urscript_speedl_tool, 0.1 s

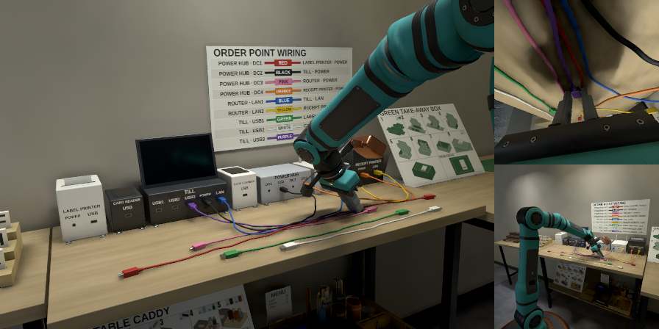R 271 311 962, 50 82 28, -48 0 88, 18. Camera 330, -1 19 98, 100 5 0

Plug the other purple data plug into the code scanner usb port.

speedl(in_tool([0.000, 0.000, 0.000, 0.00, 0.00, 0.00]), a=5)
rq_move(254)
